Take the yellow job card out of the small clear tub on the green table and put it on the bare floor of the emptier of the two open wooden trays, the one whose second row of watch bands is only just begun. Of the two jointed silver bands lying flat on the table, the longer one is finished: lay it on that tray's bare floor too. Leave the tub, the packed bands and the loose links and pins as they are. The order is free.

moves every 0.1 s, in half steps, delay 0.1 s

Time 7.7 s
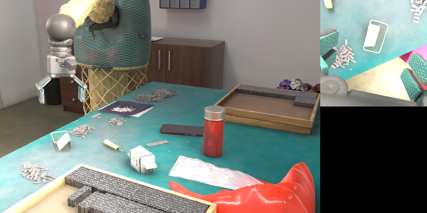C519 R417584516495599490408492462110e451483630

R501534497504500502460
R501544497507500503466
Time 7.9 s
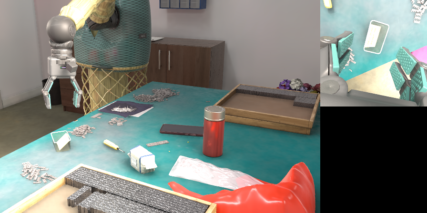C519 R418587516495599491408492461069e451485629

R502552499507500503500
R501552497504500502500
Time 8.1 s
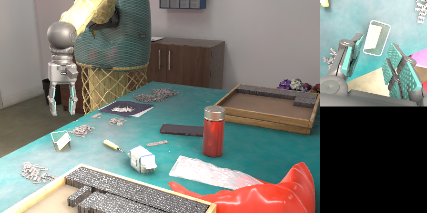C519 R418591515494600493408492461034e452489627

R502546499504500502500
R502540499
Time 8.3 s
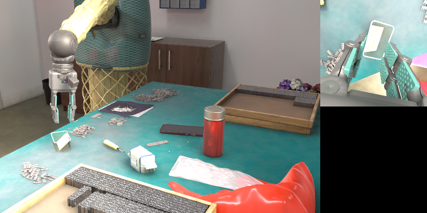C519 R418598515493600495408491461035e452494625

R501530502
R499520503e494508494
